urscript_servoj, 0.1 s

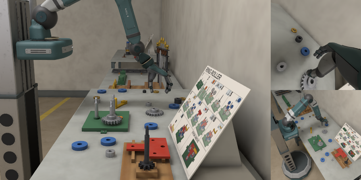R joints -3 50 113 -20 0, 593 42 102, -1 0 -100, 100 5 -1, 56, tips 16 11 124, 24 83 126, 6 82 125. Torso joints 769. Base. Camera 497 -1360 437, -2 97 -23, 100 2 1
servoj([-0.0502, 0.8787, 1.9738, -0.3506, -0.0043])
rq_move(106)
set_thumb([0.016, 0.011, 0.124])
set_index([0.024, 0.083, 0.126])
set_middle([0.006, 0.082, 0.125])
set_torso([0.769])
set_base([0.000, 0.000, 0.0000])

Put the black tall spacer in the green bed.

servoj([-0.1224, 0.9571, 1.8169, -0.2799, 0.0015])
set_thumb([0.015, 0.011, 0.124])
set_middle([0.006, 0.083, 0.125])
